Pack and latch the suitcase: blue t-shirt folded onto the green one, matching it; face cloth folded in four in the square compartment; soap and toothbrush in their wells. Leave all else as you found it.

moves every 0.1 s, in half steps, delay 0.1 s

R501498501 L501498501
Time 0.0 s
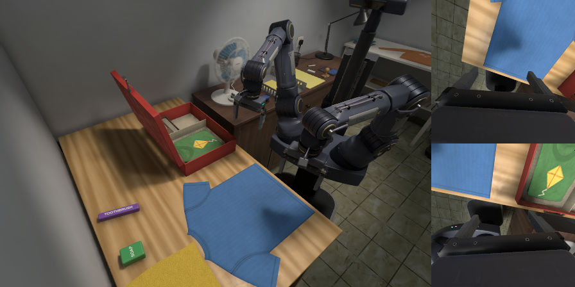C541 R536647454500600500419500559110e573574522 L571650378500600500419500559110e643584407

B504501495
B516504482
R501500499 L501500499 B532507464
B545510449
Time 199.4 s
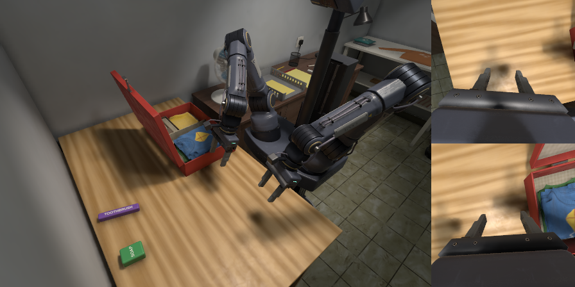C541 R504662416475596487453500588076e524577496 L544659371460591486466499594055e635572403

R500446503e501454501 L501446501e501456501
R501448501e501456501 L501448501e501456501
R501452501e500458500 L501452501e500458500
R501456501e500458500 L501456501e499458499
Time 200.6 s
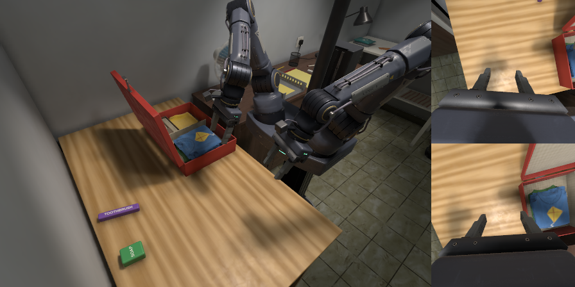C541 R504634416475596487453500588076e524549496 L544630371460591486466499594055e635545403

R501462501e499460499 L501462501e497460497
R501470501e497462494 L501470501e494460495
R500482503e497474497 L501482501e493472496
hold
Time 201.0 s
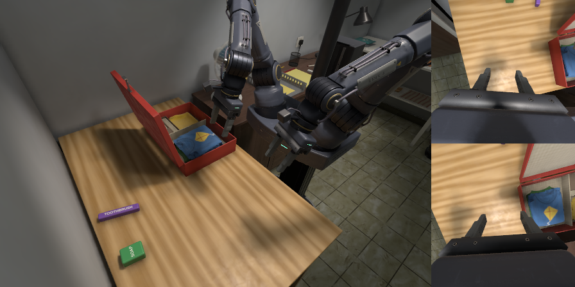C541 R504626416475596487453500588076e524540496 L544622371460591486466499594055e635536403

hold
hold
hold
hold
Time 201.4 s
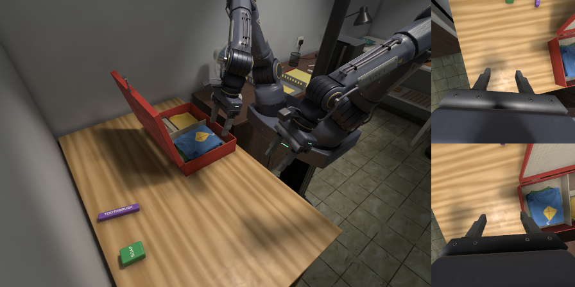C541 R504625416475596487453500588076e524539496 L544622371460591486466499594055e634535403

R501498501 B503501500
B513505500
B526510499
B539514499
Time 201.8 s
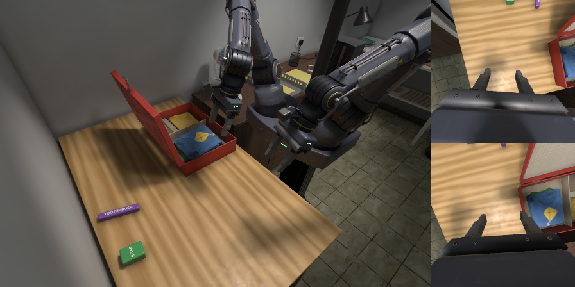C541 R502625414475596487453500588076e522539494 L543621369460590486466500594055e633535401

B548517499
B556520498
B558521498
L500500500 B555520499
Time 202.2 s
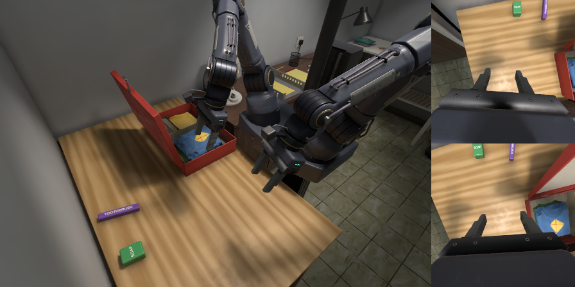C541 R489625394475596487453500588076e511539477 L529622349460591486466499594055e621535383

B550519499
B541515499
B530511499
B517506499
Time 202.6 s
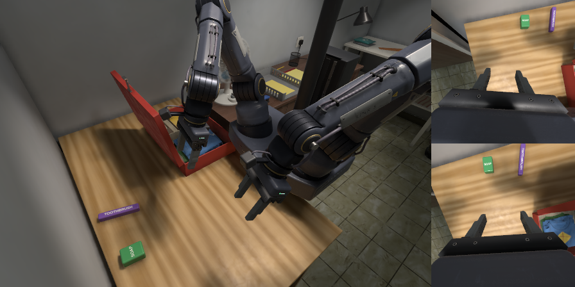C541 R477626376475596488453500589076e499539458 L517622331460591487467499594055e609535364

hold
hold
R502498504
hold
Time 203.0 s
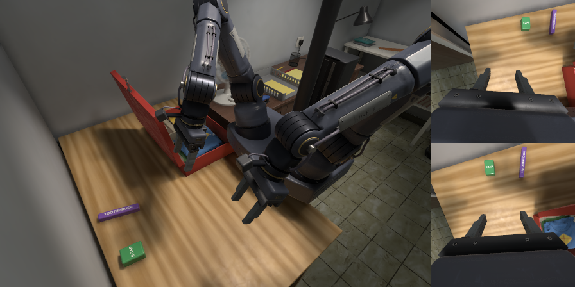C541 R476625375475596487454500589076e497539455 L516621330460590486467499594055e607535360

hold
hold
hold
hold
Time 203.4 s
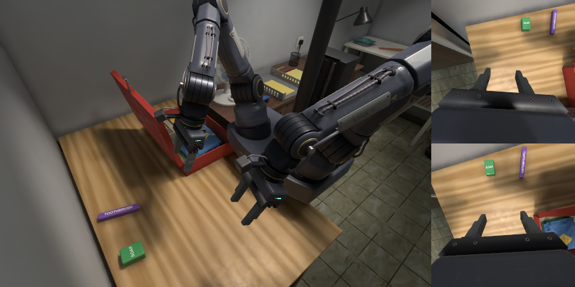C541 R476625374475596487454500589076e497539454 L516622329460591487467499594055e606535360

R485508487
R469520469
R457530458499500501500
R454534453
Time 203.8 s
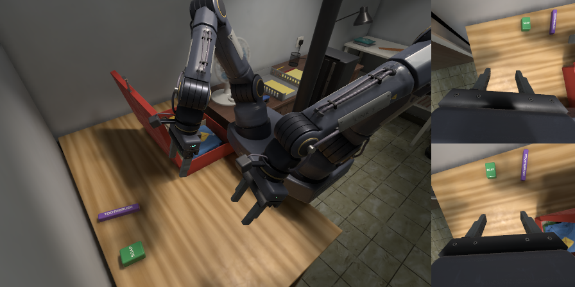C541 R471628370475596487454500589076e495541451 L516622329460591486467499594055e606535360

R453538451
R451544450497498503500
R450552448
R448558447497500503500
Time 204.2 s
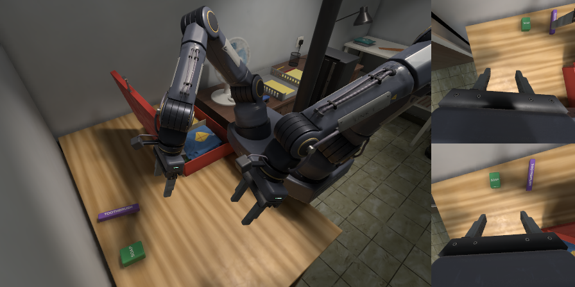C541 R461637359474596486453500588076e489548439 L516622329460591486467499594055e606535360

R448562450497500503500
R453562454
R457566458
R463566461
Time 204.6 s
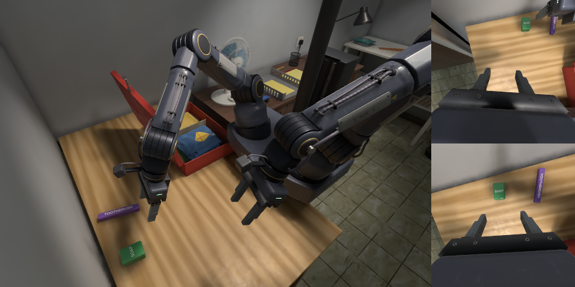C541 R450651348473595486453500588076e483560427 L516622329460591486467499594055e606535360

R466566466e478566458
R470564470e481566464
R476558476e487558469
R482546481e492548473
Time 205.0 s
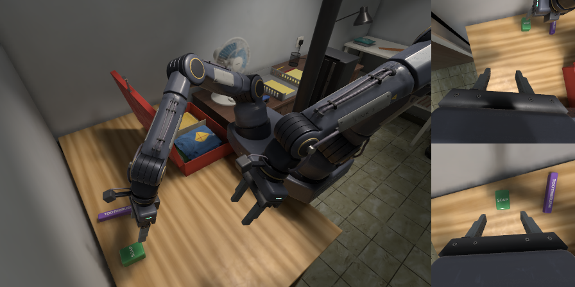C541 R443666340473595486453500588076e479574418 L516622329460591486467499594055e606535360

R490526491e495528485
Re500510494
hold
hold
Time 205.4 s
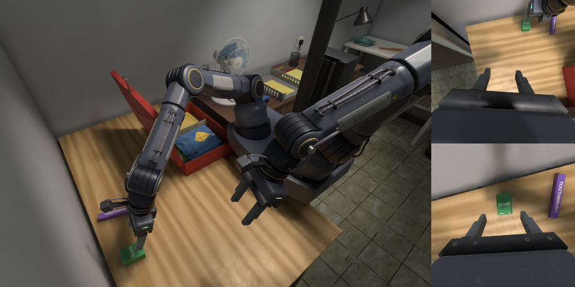C541 R441671338473595485453500588076e478580414 L516622329460591487467499594055e606534360

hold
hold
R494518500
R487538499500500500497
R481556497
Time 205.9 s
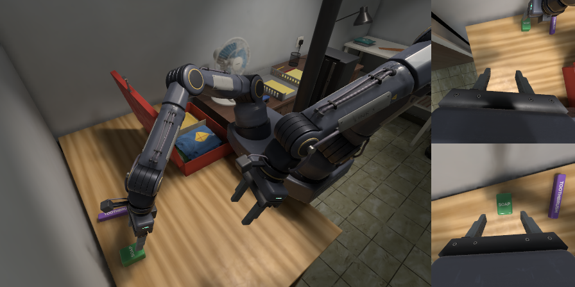C541 R441672338473595485453500588076e478581414 L516622329460591486467499594055e606535360

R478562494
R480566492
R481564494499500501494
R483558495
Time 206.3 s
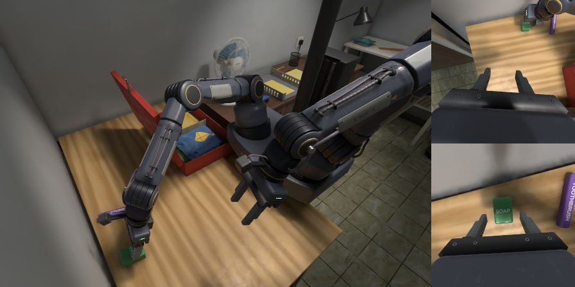C541 R436685336473595485453500588073e477592410 L516622329460591486467499594055e606535360

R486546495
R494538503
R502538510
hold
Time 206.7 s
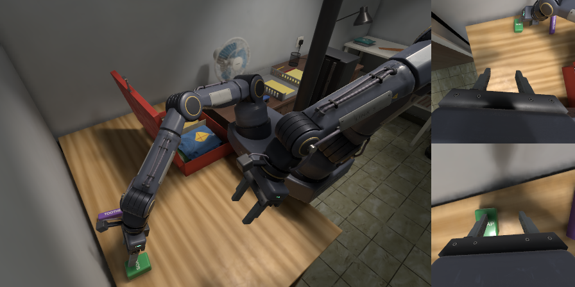C541 R433690334472594482453503588069e476599409 L516622330460591486467499594055e606534360

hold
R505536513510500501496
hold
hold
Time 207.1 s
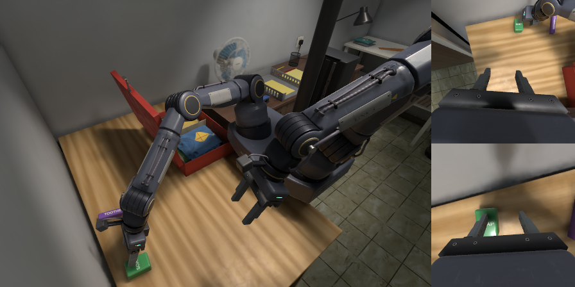C541 R433690334473594480453505588069e475599409 L516622330460591486467499594055e606535360

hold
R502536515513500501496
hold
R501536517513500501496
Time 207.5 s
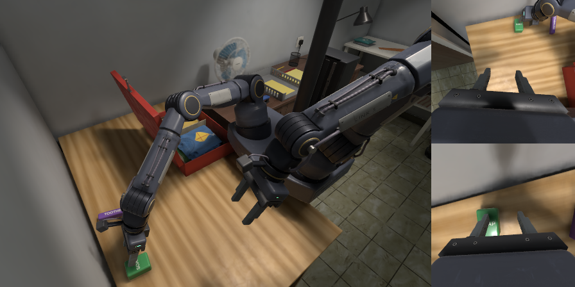C541 R433690333473594480453505588062e476600409 L516622329460591486467499594055e606535360

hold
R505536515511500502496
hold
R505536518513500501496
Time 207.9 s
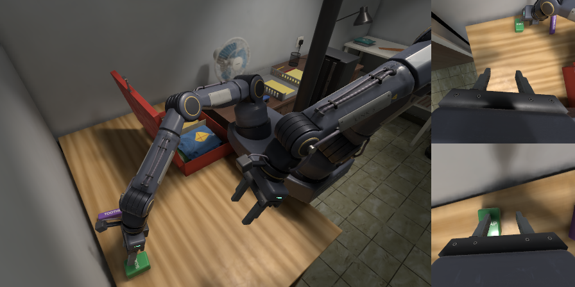C541 R433690333473594480453505588055e476600409 L516622329460591486467499594055e606535360

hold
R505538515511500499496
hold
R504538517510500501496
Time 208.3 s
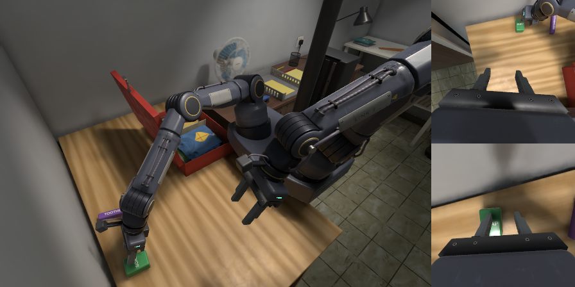C541 R433690333473594481453504588048e476600409 L516622329460591486467499594055e606535360

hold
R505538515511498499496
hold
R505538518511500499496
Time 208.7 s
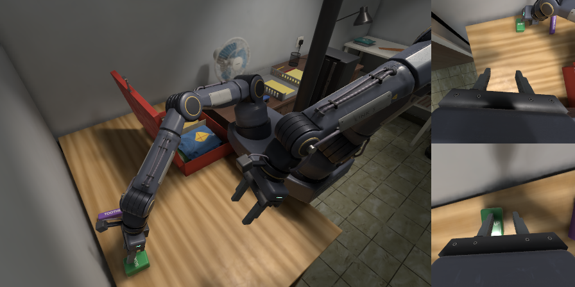C541 R433690333473594481453504588042e476600409 L516622329460591486467499594055e606535360

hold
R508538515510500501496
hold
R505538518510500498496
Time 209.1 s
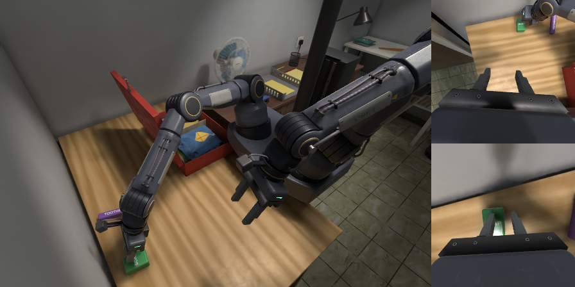C541 R433690333472594481453504588035e476600408 L516622329460591486467499594055e606535360

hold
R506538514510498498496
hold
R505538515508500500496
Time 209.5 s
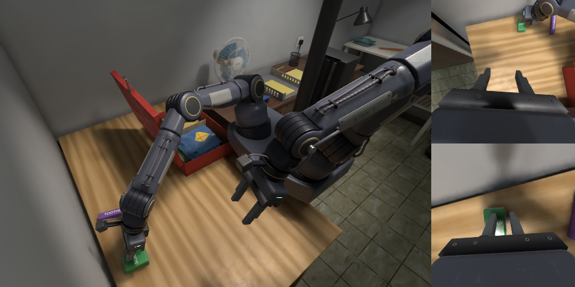C541 R433690333472594482453503588028e476600409 L516622330460591486467499594055e606535360

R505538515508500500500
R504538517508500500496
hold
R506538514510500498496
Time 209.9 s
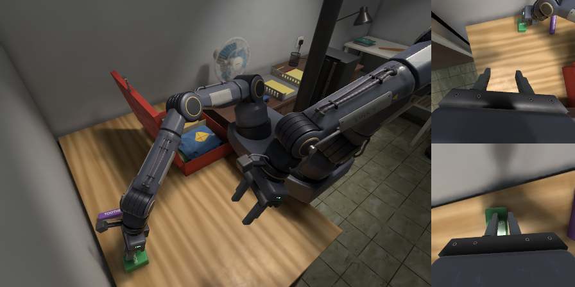C541 R433690334472594482453503588021e476600408 L516622329460591486467499594055e606535360

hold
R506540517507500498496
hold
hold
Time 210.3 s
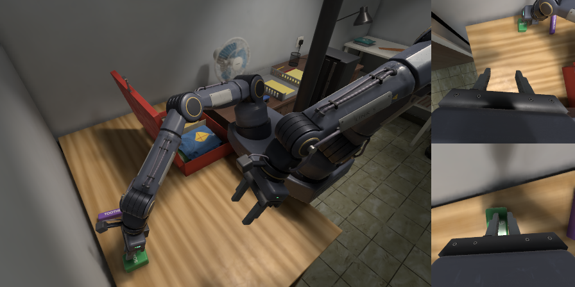C541 R433690333472594482453503588018e476600408 L516622329460591486467499594055e606535360

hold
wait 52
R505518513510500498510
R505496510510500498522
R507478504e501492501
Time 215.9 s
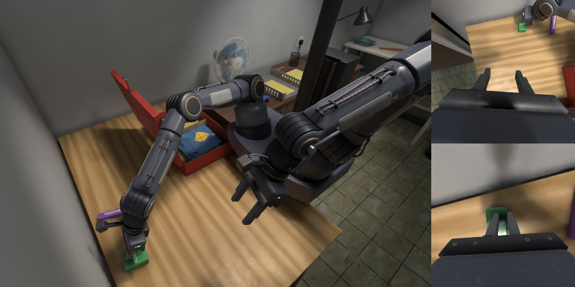C541 R433690334472595483453502588018e477599408 L516622329460591486467499594055e606535360

R514462499503498500540
R520458499500500500540
R522466496500500500540
R518478495500500500540
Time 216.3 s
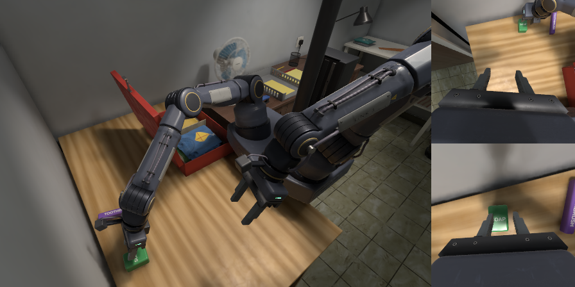C541 R435684334473595485453500588050e477595409 L516622329460591487467499594055e607535360

R514486494500500500527
R508494497
hold
hold
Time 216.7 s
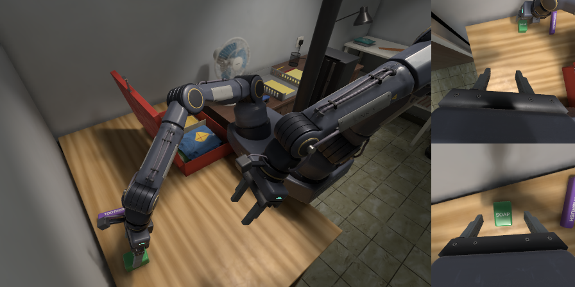C541 R438681332473595485453500588091e479593408 L516622329460591487467499594055e607535360

R501510501
R501520499
R501530499500502500497
R501534499500502500496
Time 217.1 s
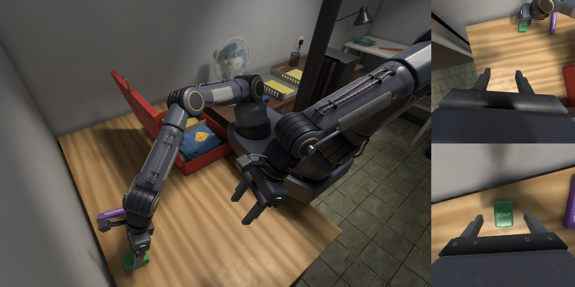C541 R438684332473595485453500588091e479595408 L516622329460591487467499594055e607535360

R503536500
R501534501
R500530503
R501524501499500501497
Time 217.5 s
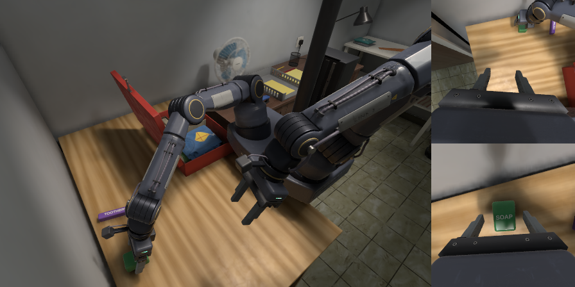C541 R438692331473595486454500589087e479600406 L516622329460591487467499594055e607535360

R501514501
R501504501
hold
hold
R500498503500500500496
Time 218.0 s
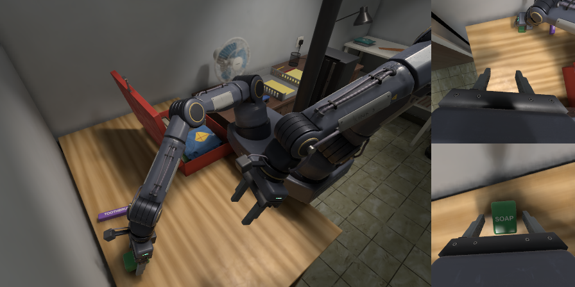C541 R438694331472595485454500589084e479602405 L516622329460591487467499594055e607535360

hold
R503498503500500500496
R503500503
R501498501500500500496
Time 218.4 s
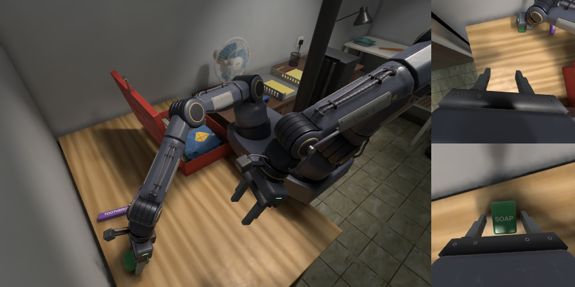C541 R438694331472595486454500589076e479602405 L516622329460591487467499594055e607535360

hold
R500498503500500500496
hold
R500500503500500500496
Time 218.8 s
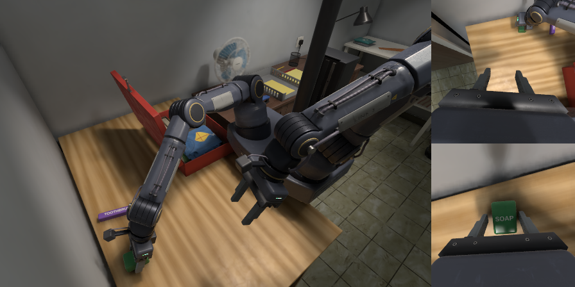C541 R438694331472595486454500589068e479603405 L516622329460591487467499594055e607535360

hold
R501498501500500500496
hold
R503498503500500500496
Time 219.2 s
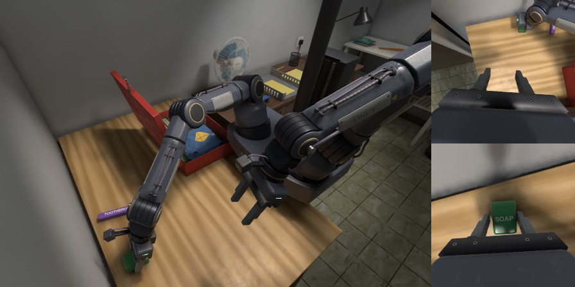C541 R438694331472595486454500589060e479603405 L516622329460591487467499594055e607535360

hold
R500498503500500500496
hold
R500498503500500500496
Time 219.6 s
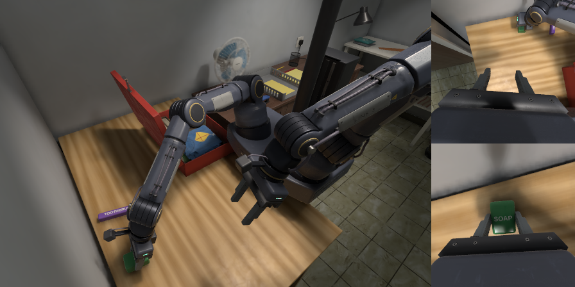C541 R438694331472595486454500589052e480603405 L516622329460591487467499594055e607535360

hold
R501498501497500500496
hold
R500500503500500500500
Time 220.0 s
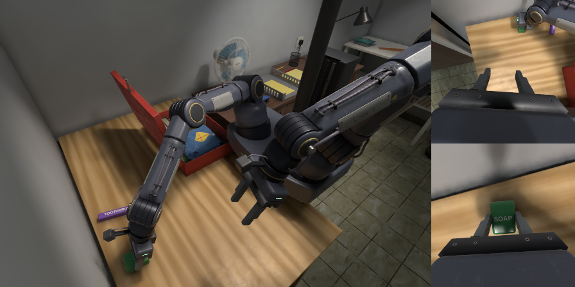C541 R438694331473595486454500589051e479602405 L516622329460591487467499594055e607535360

hold
hold
R503478503
R504456504
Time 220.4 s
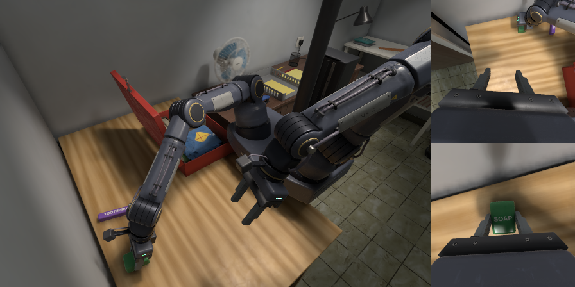C541 R438694331473595486454500589051e479603405 L516622329460591487467499594055e607535360

R506442505
R510446509
R516452515
R522456520
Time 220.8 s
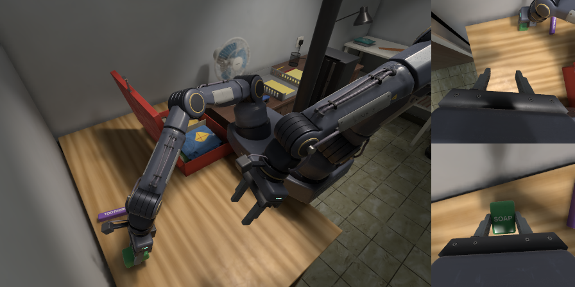C541 R440685332472595486454500589051e479594407 L516622329460591487467499594055e607535360

R534458528
R543458536e503438530
R553460546
R558462553
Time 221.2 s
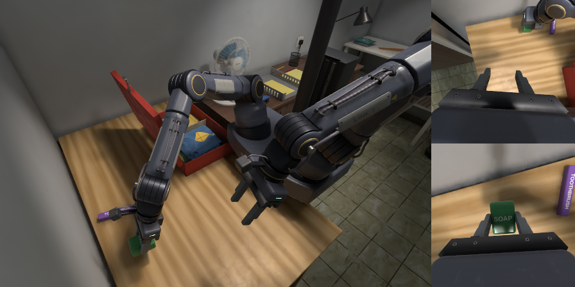C541 R446676337472595485454500589051e480581412 L516622329460591487467499594055e607535360

R559464560500498500500
R559464562
R555464564
R551462566
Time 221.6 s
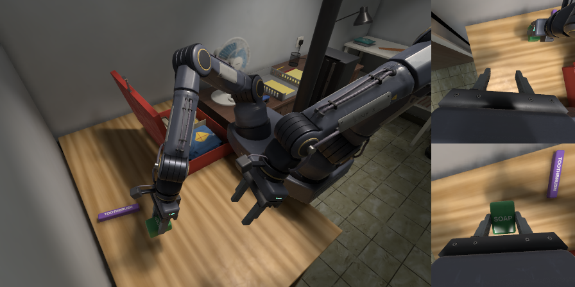C541 R458668349472595485453500588051e485565420 L516622329460591487467499594055e607535360

R548462569501498499500
R550462573e518446554
R552462577e521448560
R553462578500498500500
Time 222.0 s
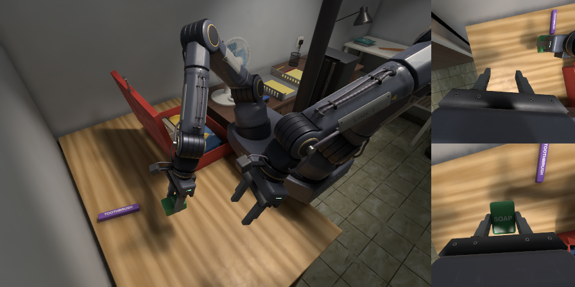C541 R469661364473595485452500588051e490552431 L516622329460591487467499594055e606535360

R553464578
R552466580501498501500
R549472580501498499500
R546478580501498499500
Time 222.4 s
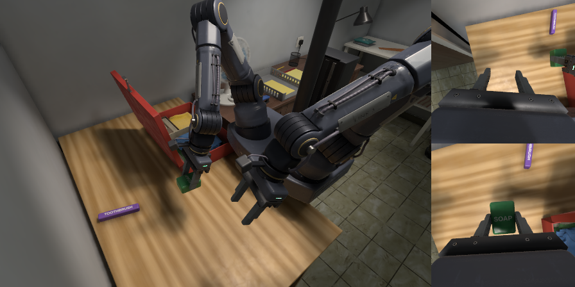C541 R480653380472595484451500587051e497542445 L516622329460591487467499594055e606535360

R541482586500496500500
R529486584
R517492556
R507496522
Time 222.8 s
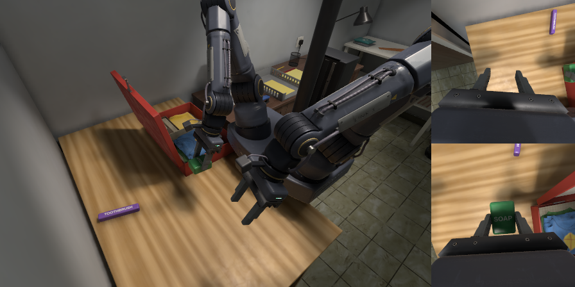C541 R488649397473595483449501586051e503536460 L516622329460591487467499594055e606535360

L500500500
hold
hold
hold
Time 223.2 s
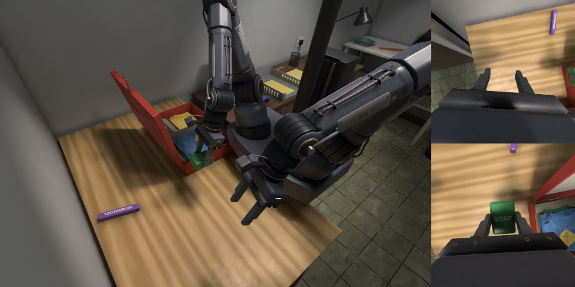C541 R489649400473595484449500586051e504535462 L515622329460591487467499594055e606535360

R501494547500498500500
R500490592500496500500
R494488614500496500500
R485490614500496500500
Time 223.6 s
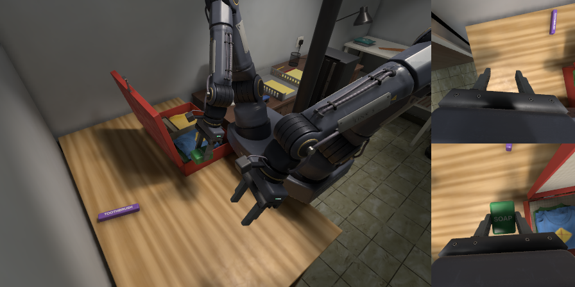C541 R489648409473595483448500585051e506534471 L515622329460591487467499594055e606535360

R475494604
R470496598503498500500
R466498588503496500500
R460500582
